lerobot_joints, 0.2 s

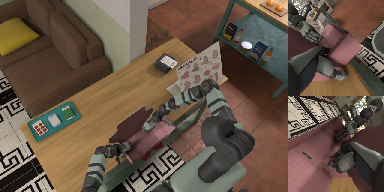R joints 95 29 39 94 1 -15 -111, 458 -68 861, 8 8 -99, 0 100 8, 2, tips 12 21 103, 17 36 103, 4 34 103, -10 40 102. L joints 57 44 99 94 50 -2 -136, 428 114 835, 0 1 -100, -9 100 1, 61, tips 12 -2 104, 17 -76 106, 4 -76 105, -11 -77 102. Torso joints 817. Base. Camera 47 333 2120, 42 -36 -83, -59 -81 5
{"right_j1.pos": 94.8, "right_j2.pos": 28.6, "right_j3.pos": 39.3, "right_j4.pos": 93.8, "right_j5.pos": 1.1, "right_j6.pos": -14.7, "right_j7.pos": -111.4, "right_grip.pos": 2, "right_thumb_x.pos": 12.4, "right_thumb_y.pos": 21.0, "right_thumb_z.pos": 103.1, "right_index_x.pos": 17.2, "right_index_y.pos": 36.5, "right_index_z.pos": 103.1, "right_middle_x.pos": 4.0, "right_middle_y.pos": 34.4, "right_middle_z.pos": 102.6, "right_ring_x.pos": -10.4, "right_ring_y.pos": 39.7, "right_ring_z.pos": 102.2, "left_j1.pos": 57.4, "left_j2.pos": 44.3, "left_j3.pos": 99.4, "left_j4.pos": 93.5, "left_j5.pos": 49.6, "left_j6.pos": -1.9, "left_j7.pos": -135.8, "left_grip.pos": 76, "left_thumb_x.pos": 12.4, "left_thumb_y.pos": -2.3, "left_thumb_z.pos": 104.3, "left_index_x.pos": 17.4, "left_index_y.pos": -76.4, "left_index_z.pos": 105.6, "left_middle_x.pos": 3.7, "left_middle_y.pos": -75.7, "left_middle_z.pos": 104.7, "left_ring_x.pos": -10.7, "left_ring_y.pos": -76.8, "left_ring_z.pos": 102.2, "t1.pos": 817.4, "forward.pos": 0.0, "left.pos": 0.0, "turn_left.pos": 0.0}

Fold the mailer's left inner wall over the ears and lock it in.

{"right_j1.pos": 94.7, "right_j2.pos": 29.6, "right_j3.pos": 39.1, "right_j4.pos": 94.7, "right_j5.pos": -0.8, "right_j6.pos": -14.1, "right_j7.pos": -113.8, "right_grip.pos": 15, "right_thumb_x.pos": 12.4, "right_thumb_y.pos": 17.0, "right_thumb_z.pos": 103.1, "right_index_x.pos": 18.2, "right_index_y.pos": 47.5, "right_index_z.pos": 105.1, "right_middle_x.pos": 4.0, "right_middle_y.pos": 45.4, "right_middle_z.pos": 103.6, "right_ring_x.pos": -10.4, "right_ring_y.pos": 49.7, "right_ring_z.pos": 102.2, "left_j1.pos": 57.1, "left_j2.pos": 43.6, "left_j3.pos": 98.7, "left_j4.pos": 92.4, "left_j5.pos": 49.8, "left_j6.pos": -1.3, "left_j7.pos": -136.1, "left_grip.pos": 77, "left_thumb_x.pos": 12.5, "left_thumb_y.pos": -2.3, "left_thumb_z.pos": 104.4, "left_index_x.pos": 17.5, "left_index_y.pos": -76.3, "left_index_z.pos": 104.7, "left_middle_x.pos": 3.4, "left_middle_y.pos": -76.9, "left_middle_z.pos": 105.3, "left_ring_x.pos": -10.6, "left_ring_y.pos": -77.5, "left_ring_z.pos": 102.1, "t1.pos": 816.6, "forward.pos": -0.1, "left.pos": 0.0, "turn_left.pos": 0.0}
